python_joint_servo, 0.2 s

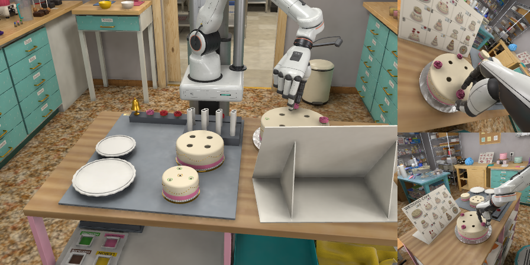R joints -52 18 101 -62 72 80, 509 373 112, 0 0 -100, 89 -46 0, 22, tips 22 37 177, 22 97 178, 9 63 101, -14 58 90, -31 57 81. Torso joints 460. Base. Camera 1763 181 694, -86 -11 -50, -12 99 -2
arm.servo_j([-0.910, 0.307, 1.762, -1.086, 1.261, 1.401])
arm.gripper.move(0.022)
arm.move_thumb(0.022, 0.037, 0.177)
arm.move_index(0.022, 0.097, 0.178)
arm.move_middle(0.009, 0.063, 0.101)
arm.move_ring(-0.014, 0.058, 0.090)
arm.move_little(-0.031, 0.057, 0.081)
torso.move(0.460)
base.move(0.000, 0.000, 0.000)

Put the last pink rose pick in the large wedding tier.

arm.servo_j([-0.910, 0.306, 1.761, -1.086, 1.262, 1.400])
arm.move_thumb(0.022, 0.036, 0.177)
arm.move_index(0.022, 0.095, 0.178)
arm.move_middle(0.009, 0.063, 0.104)
arm.move_ring(-0.014, 0.058, 0.093)
arm.move_little(-0.030, 0.056, 0.083)
